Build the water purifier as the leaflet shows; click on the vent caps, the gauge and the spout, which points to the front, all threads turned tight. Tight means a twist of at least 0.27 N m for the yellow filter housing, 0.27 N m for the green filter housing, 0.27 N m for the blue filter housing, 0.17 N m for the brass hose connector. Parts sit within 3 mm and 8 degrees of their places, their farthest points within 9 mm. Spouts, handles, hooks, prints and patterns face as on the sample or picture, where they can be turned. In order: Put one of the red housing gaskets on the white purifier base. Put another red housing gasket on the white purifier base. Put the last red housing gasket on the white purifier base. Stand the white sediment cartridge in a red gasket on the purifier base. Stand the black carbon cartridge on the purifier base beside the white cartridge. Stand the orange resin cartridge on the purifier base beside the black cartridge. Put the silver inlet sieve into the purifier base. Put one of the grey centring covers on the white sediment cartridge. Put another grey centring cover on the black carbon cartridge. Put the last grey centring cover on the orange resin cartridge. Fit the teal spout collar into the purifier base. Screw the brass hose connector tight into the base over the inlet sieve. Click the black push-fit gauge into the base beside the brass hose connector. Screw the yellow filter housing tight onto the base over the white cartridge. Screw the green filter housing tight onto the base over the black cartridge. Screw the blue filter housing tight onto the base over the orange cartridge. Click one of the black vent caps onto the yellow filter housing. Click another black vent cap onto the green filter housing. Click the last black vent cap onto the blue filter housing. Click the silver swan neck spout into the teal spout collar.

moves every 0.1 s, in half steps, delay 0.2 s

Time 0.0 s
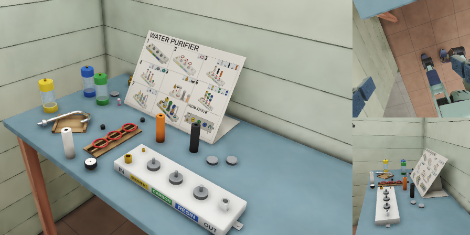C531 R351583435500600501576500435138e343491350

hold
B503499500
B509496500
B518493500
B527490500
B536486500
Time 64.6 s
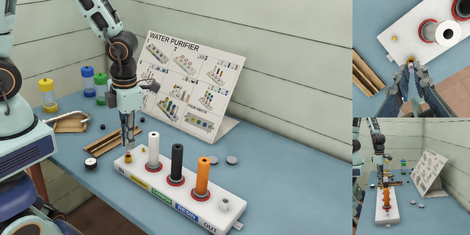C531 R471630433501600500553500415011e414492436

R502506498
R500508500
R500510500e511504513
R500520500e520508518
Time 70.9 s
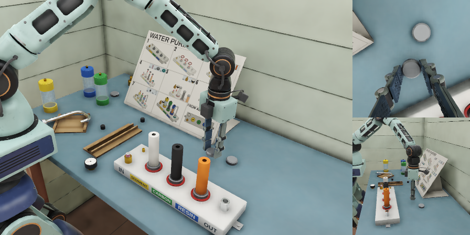C531 R533640445502600501560499420036e459526452

R434416473
R427420468
R421428468
R417432465
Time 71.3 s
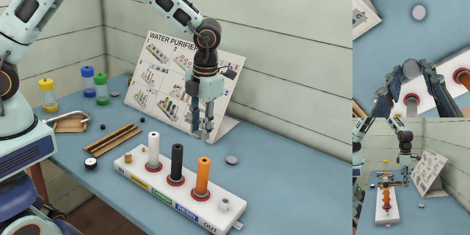C531 R518618439503600501560499420036e440506447

R413442463
R409456462
R417484465
R432512473
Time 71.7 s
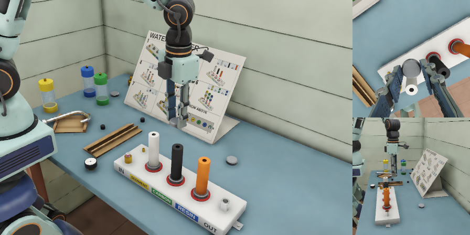C531 R499606431503600501560499420036e421495438

R459528484
R485530492
R496522498
hold
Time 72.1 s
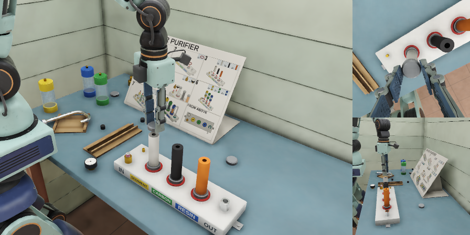C531 R490609428502600501560500420036e414493435

hold
hold
R502502500
R502504500
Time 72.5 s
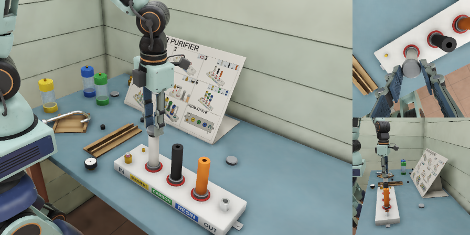C531 R489611427501600501560500420036e416493435

R500506500
R500506500
R500508500
R500510500
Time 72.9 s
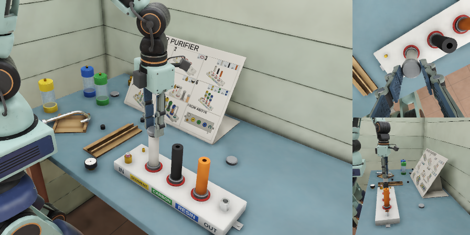C531 R490612427501600501560500420036e417493436

R500514500
R500514500
hold
hold
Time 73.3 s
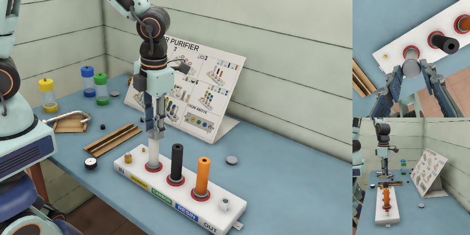C531 R490615427501600501560500420036e418494436

hold
R500500500500500500513
hold
hold
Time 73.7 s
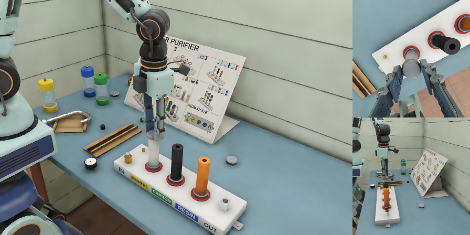C531 R490615427501600501560500420039e418494436

hold
R500490500
R502474500
R514460505500498500500
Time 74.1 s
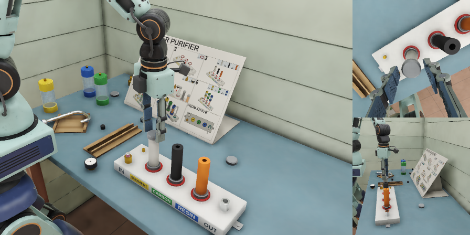C531 R490615427501600501560500420050e418494436

R537458512
R564472521498494500506
R588496527498492500500
R597520532500490500500
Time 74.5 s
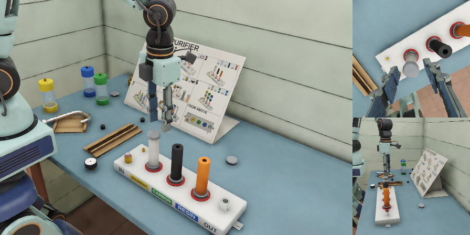C531 R497606430502600500561499421050e420494437

R601534531500490500500e590552542
R597542530500488498500e587558535
R595546530500486498500e584562525
R591552530502486498500e581566516
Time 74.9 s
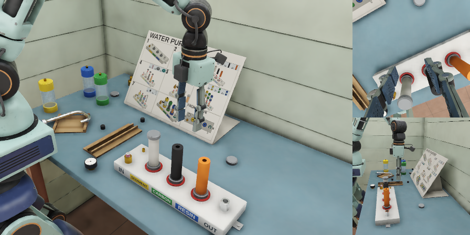C531 R519613437501600500568499426056e439506446

R590556527502488498500
R588564527500488498500
R582568525500488496500
R570574521500490496500
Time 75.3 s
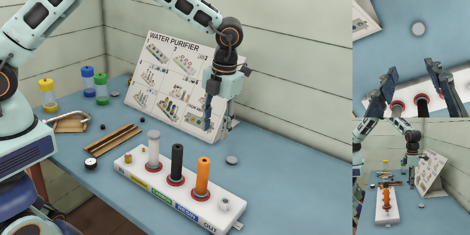C531 R538625443500600500575500433056e457522449

R559576516500494496500
R541570514500496498500
R520552504
R506530501
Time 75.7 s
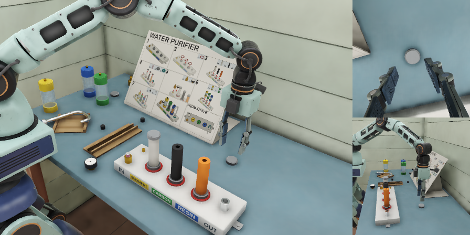C531 R550639446500600500578500438056e467536449

R500510500
hold
R500500500
hold
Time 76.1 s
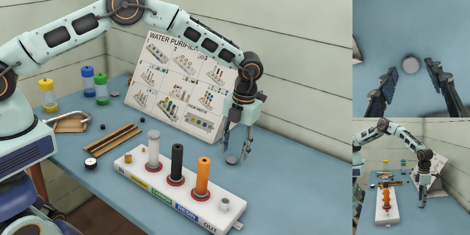C531 R552644447501600500578499438056e470541449

R500504500
R498508500500498498500
R496518500
R498524502
R500526500
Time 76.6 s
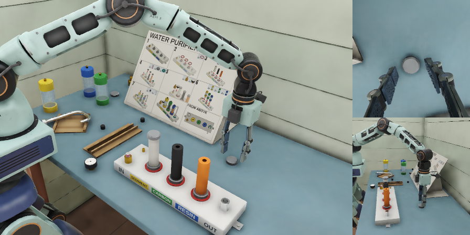C531 R551646447502600500579499439056e470541449

R500520500
hold
R500502500
R500500500502500500475
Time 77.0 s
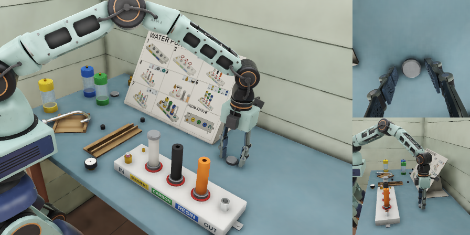C531 R551651447502600500579499439056e471543449

hold
hold
hold
hold
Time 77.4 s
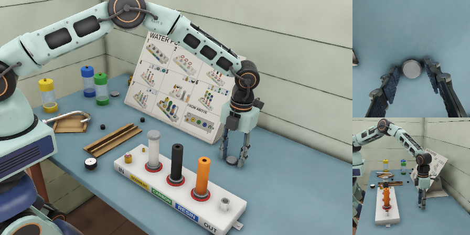C531 R551651447502600501579499439046e471543449

hold
R500500500500500500493
hold
hold
R500500500500500500504
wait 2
R500482498
R498462498
R489438491
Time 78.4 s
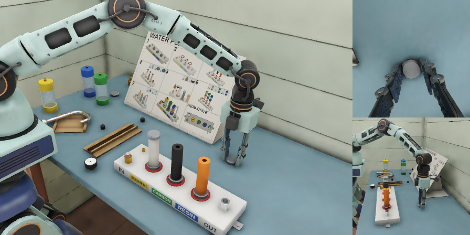C531 R551651447502600501579499439036e471543449

R476424483
R464416474
R455418467e454430495
R446420460
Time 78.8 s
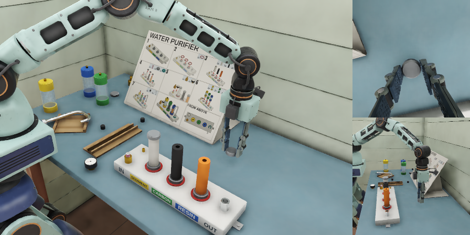C531 R548636444502600501579499439036e464530447

R440428460
R438434455
R435438451
R431444449
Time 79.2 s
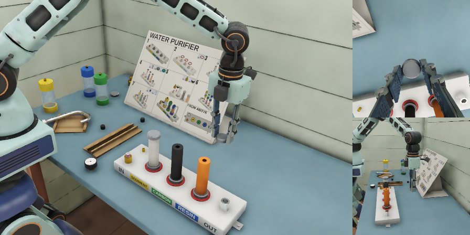C531 R535619436503600501579499439036e451514444

R429450446
R425458444
R423470444
R434496453
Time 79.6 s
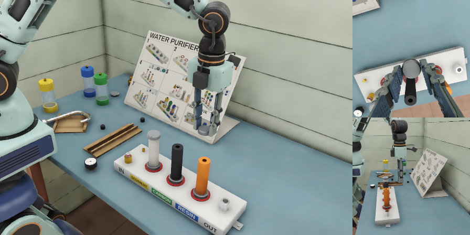C531 R520607424503600501579499439036e437502438

R450520461
R472532477
R489532491
R498520500
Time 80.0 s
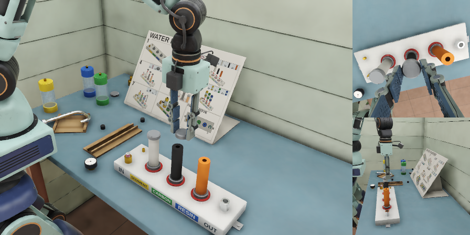C531 R508607415502600501579499438036e430498434

hold
hold
hold
R500502500
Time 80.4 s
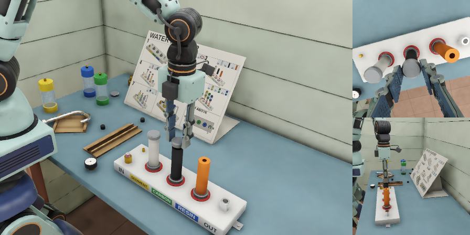C531 R506611414502600501579499439036e431499434

R500504500
R500506500
R500508500
R500510500
R500512500
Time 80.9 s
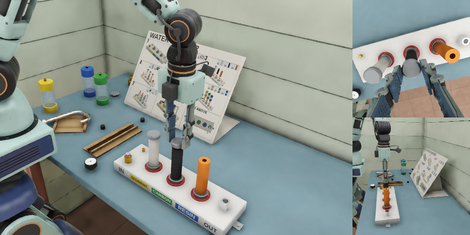C531 R506612414502600501579499439036e432499434

R500512500
R500512500
hold
hold
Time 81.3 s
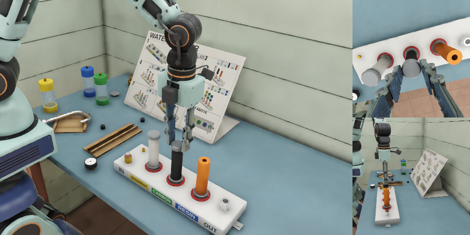C531 R506615414502600501579499439036e433500435

hold
R500500500500500500513
hold
hold
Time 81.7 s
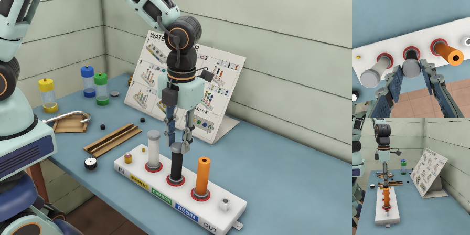C531 R506615414502600501579499439036e433500435

hold
R500490500
R500470500
R495454514
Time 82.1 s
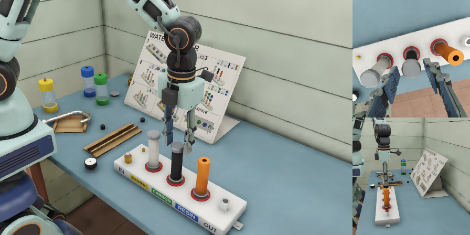C531 R506615414501600501579500439050e433499435

R482448536
R469454563
R459468586
R456484598
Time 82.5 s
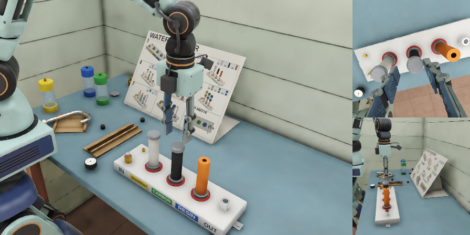C531 R505607418502600501579499438050e427497435

R455494602
R457502602500500500506
R459508604500500500500
R459512604
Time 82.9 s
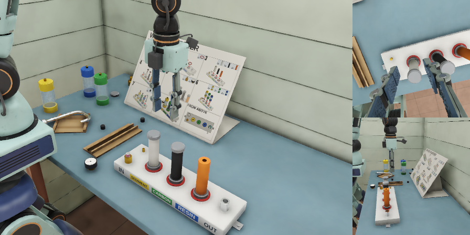C531 R496602438502600501579499438050e416493436

R459514602500500502500
R459516604
R461520605
R461520603
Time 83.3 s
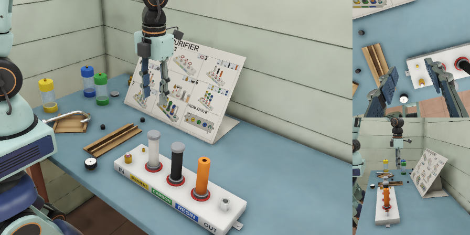C531 R486605464502600500579499438056e412492441

R459522600
R459522600
R460524598
R457526600e499518552
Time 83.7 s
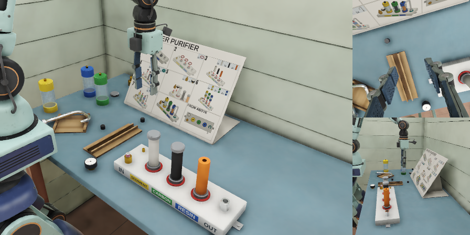C531 R477610487502600500579499438056e412494449

R456526598
R454526598
R454528596
R450530595
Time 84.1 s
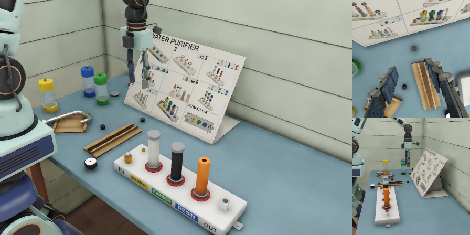C531 R468615509501600500579499438056e412499460

R446530595
R442532593
R441536588
R439540582
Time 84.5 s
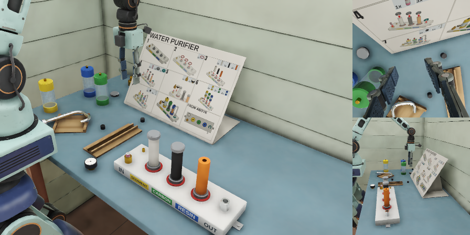C531 R458621527501600500579499438056e412503470

R435546580
R443556568
R455568550
R469568531
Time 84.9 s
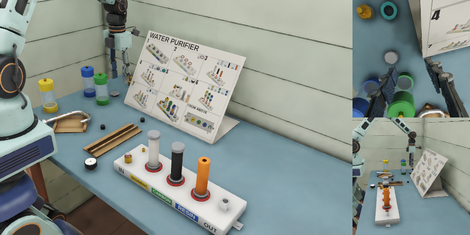C531 R445630546501600500579499439056e409511482

R484552514
R498530502
R502512498
hold
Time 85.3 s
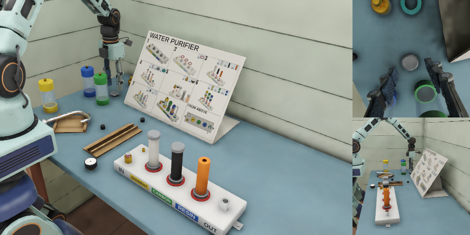C531 R437644554501600500579499439056e408520491

R500500500
hold
R500502500500502502500
R500508504
R500518504
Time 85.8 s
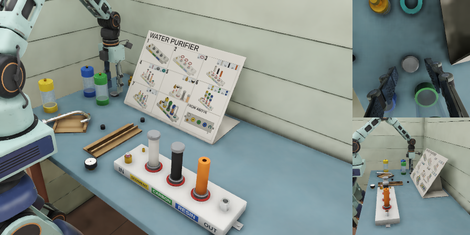C531 R438645554501600501579500439056e408520491

R498526502502500500500
R498526500
R500518500
R500510500
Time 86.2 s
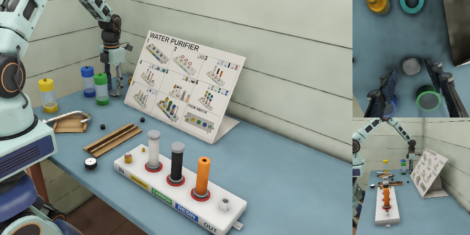C531 R437648554500600501578500438056e409522493

hold
hold
R500500500500500500475
hold
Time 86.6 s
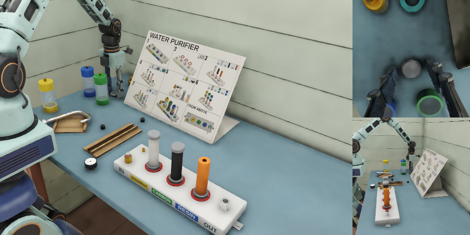C531 R437651555500600502578501438056e409523494

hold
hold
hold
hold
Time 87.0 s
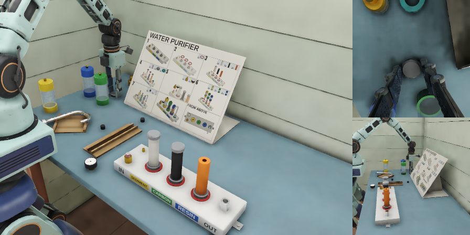C531 R437651555500600502578501438037e409523494

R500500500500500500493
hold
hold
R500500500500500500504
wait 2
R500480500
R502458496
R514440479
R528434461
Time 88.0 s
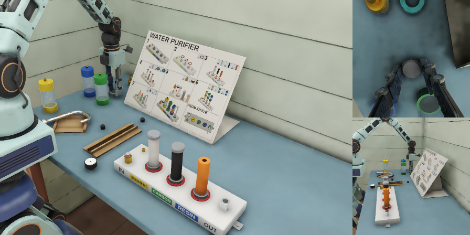C531 R438648555500600502578501438037e409522493

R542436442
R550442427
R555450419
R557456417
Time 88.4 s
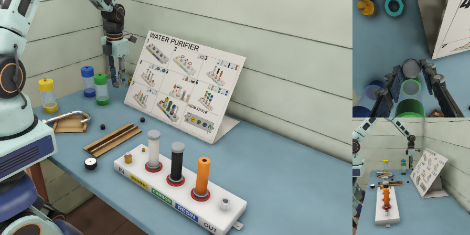C531 R446633542500600502578501438037e410510480

R555462415
R553466413
R553466411
R553468411
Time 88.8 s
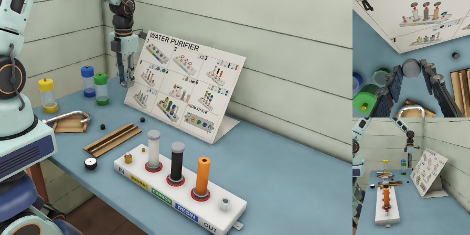C531 R458624523500600502578501438036e413502467

R553470413
R551470411
R550470409
R550472409498500500500
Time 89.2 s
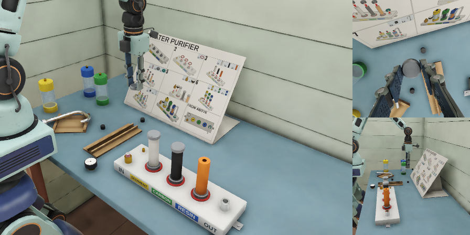C531 R468618506500600502578501438036e414498458

R552472409
R550474409
R550474409498500500500
R548476406
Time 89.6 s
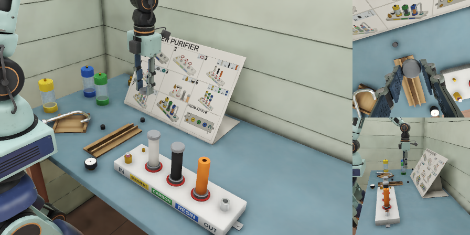C531 R479611486500600502578501438036e414495449

R550476407
R550478407
R550480407
R548482406e517504492
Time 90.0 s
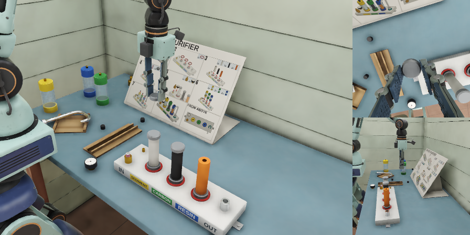C531 R491605462500600501578501438036e416494441

R550482405e521506494
R550484405
R550488405
R552490405
